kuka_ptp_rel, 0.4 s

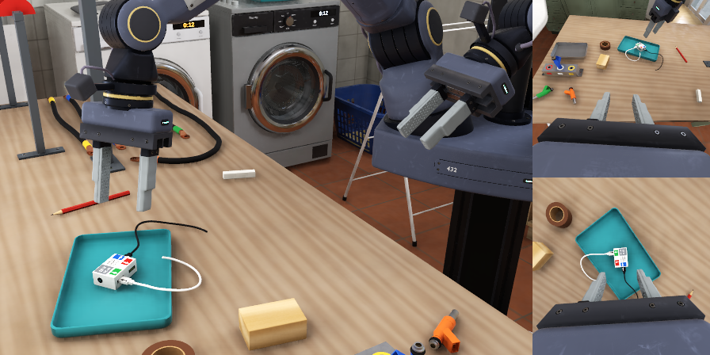R joints 11 46 -26 62 10 53 146, 607 -464 109, 26 0 -97, 0 -100 0, 56. L joints -73 37 -34 125 -17 -15 19, 409 -116 183, 58 -53 -62, -68 -74 0, 40. Torso joints 496. Camera 1181 -26 456, -84 -34 -41, -38 93 0

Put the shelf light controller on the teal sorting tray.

R: PTP_REL {A1 -0.18, A2 -0.24, A3 -0.09, A4 -0.02, A5 -0.08, A6 0.27, A7 0.12}
